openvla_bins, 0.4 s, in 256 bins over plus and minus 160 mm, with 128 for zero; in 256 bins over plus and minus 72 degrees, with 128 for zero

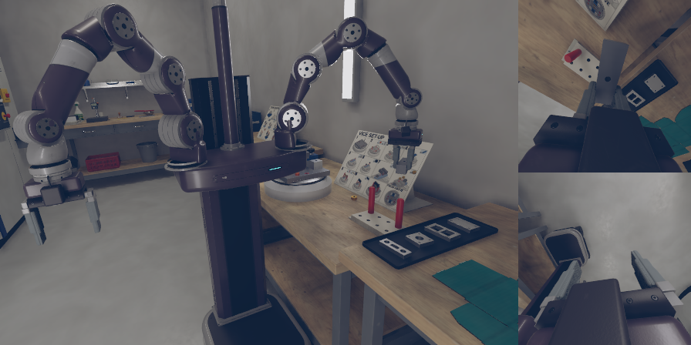R -408 126 620, 6 95 30, -92 17 -35, 94. L 491 -26 988, 6 95 30, 80 13 -59, 32. Base. Camera 537, -6 -95 -30

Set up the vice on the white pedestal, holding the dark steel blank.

127 128 128 128 128 128 255 89 113 110 127 115 124 0 128 128 128
